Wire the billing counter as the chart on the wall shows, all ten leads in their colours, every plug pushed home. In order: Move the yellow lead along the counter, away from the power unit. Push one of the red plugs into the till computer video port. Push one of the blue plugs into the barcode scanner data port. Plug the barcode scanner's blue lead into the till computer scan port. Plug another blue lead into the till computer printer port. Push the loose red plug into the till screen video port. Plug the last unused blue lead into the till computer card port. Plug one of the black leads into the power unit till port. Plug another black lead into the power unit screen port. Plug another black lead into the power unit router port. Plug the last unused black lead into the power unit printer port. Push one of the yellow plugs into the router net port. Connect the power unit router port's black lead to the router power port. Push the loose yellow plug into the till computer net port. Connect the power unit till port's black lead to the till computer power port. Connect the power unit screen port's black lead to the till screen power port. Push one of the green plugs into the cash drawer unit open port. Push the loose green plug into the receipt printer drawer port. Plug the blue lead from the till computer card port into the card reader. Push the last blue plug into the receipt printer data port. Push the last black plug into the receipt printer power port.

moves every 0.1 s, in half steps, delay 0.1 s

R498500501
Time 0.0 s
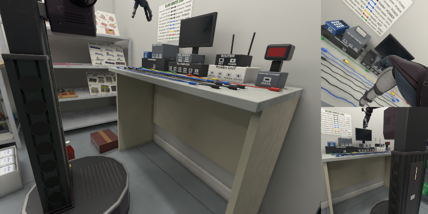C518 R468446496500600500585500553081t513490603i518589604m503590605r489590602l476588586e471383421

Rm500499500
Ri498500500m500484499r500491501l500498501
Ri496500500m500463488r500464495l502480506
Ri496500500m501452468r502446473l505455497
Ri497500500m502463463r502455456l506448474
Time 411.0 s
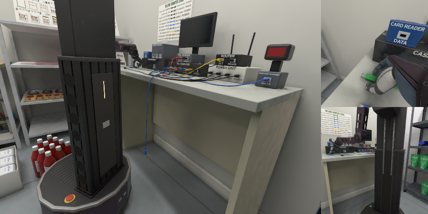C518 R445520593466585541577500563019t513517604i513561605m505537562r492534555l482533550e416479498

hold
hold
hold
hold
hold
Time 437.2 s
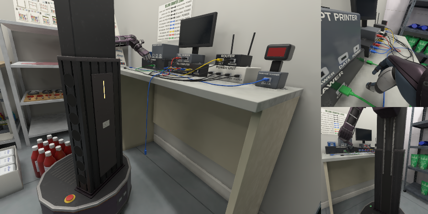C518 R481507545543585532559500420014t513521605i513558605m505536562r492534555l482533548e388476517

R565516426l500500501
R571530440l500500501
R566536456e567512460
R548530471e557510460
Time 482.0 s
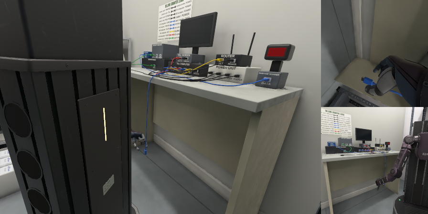C518 R479627440549553431582500557025t512514604i512566605m505536562r492534556l482532549e408557417

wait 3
R497500499
hold
hold
R498498501
hold
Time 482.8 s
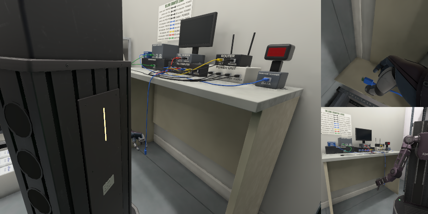C518 R479627440549553431582500558025t512514604i512566605m505536562r492534556l482532549e408557417

hold
R504500494t500504500i500495500
R509504487t501507499i501493499
R517506479t500504500i500496500
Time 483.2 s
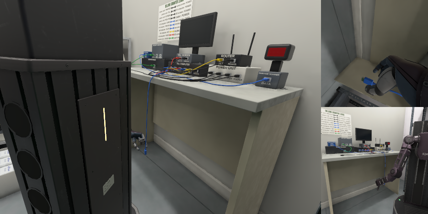C518 R480627440549553431582500558020t512516604i513562605m505536562r492534556l482532549e409558416

R521508475t501508499i501492499r500500499
R518506476500502500500t500498500i500501500r500501500
R514504482t500499500i500501500r500501500
R507502490
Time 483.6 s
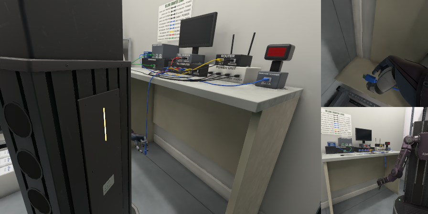C518 R483628436548553430582500557015t513520604i513558605m505536562r492534555l482532549e410559414

Rt500499501
Rr500499500
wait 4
Rt500506500i499496500
hold
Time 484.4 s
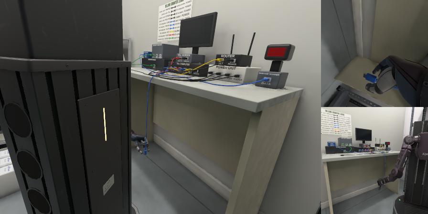C518 R484629435548553430582500557018t513518605i513560605m505536562r492533555l482532550e411559414

Rt500506500i500496500
Rt500505500i500495500
Rt500505500i501495500
Rt500505500i500495500
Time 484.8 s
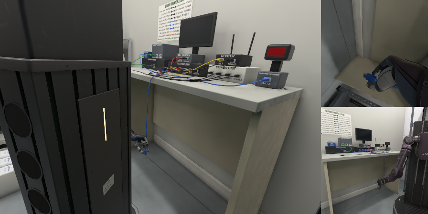C518 R484629435548553430582500557009t513524605i513556605m505536562r492533555l482532550e411559414

Rt500505500i501495500
Rt500505500i500495500
Rt500506500i501495500
Rt500504499i500497499
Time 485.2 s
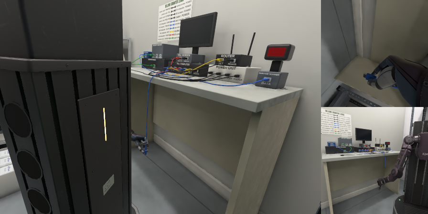C518 R484629435548553430582500557001t513530605i513551606m505536562r492533555l482532550e411559414

Rt501509497i501492497m500500499r500501499
Rt501514494i502487494m500500497r500500497l501500498
R496496500501500502500t502515493i503486494
R487494506504498503500t502516494i503485495m500500497
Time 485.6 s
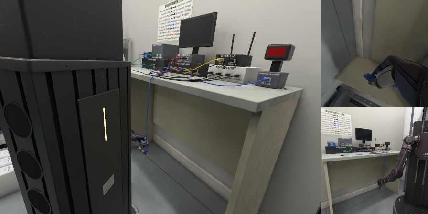C518 R484629435548553430582500557000t512531605i513549605m506536560r492534554l482532549e410559414

R475488512507498506500m500500497r500500498l501500498
R464482521511496510500r500500498
R451472532518496514500i501485494m500500497r500500498l500500498
R443464542523496516500
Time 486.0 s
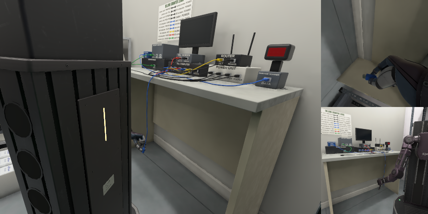C518 R478626438546559434581501558000t512532604i515549606m506536557r492533551l483532546e402556414

R438454551528498518500m500500497r500500498l500500498e421454530
R437450554532498521500
R440446555533498522500
R443442553532498525500t504515494m500501499r500501498l500501499
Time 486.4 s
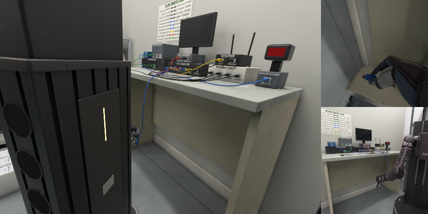C518 R467619447540574446580501560000t512532604i515549606m506536554r492533550l482532545e390549419

R447436551532498525500
R450436548533498524500
R452436544533496524500
R452436544533496524500
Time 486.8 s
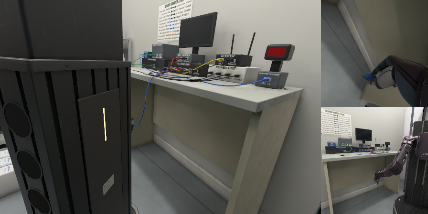C518 R455607459524591467579501561000t513532604i515549606m506537553r492534548l482533544e376533427

R462436537533498524500t504516494r499501499l500501499
R475438523532498527500
R491436509532500527500
R501436497534500526500
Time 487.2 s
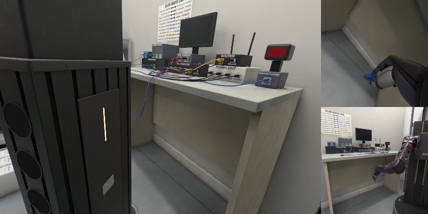C518 R448596466511598486578501562000t513532604i515549606m506537553r491535547l482534543e372532423

R506436493535500528500
R507438490534500526500
R506444493531500523500
R506456493522500518500
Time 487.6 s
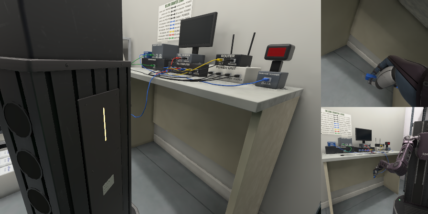C518 R448582466491599511578500563000t513532604i515549606m506537553r491535547l482534543e374536420

R505472496515500513500
R501486497
hold
Rt504516494r500501500l500501500
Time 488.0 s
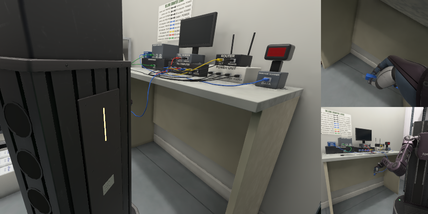C518 R449577466483597520578501563000t513532604i515549606m506537553r491535547l482534543e375537421

hold
hold
hold
hold
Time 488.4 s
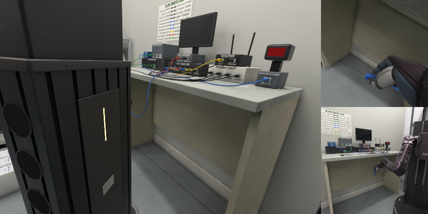C518 R448577466483597519578501563000t514531605i515549606m506537553r491536547l482535543e375537421

hold
hold
R500496500
R500488500e502490499
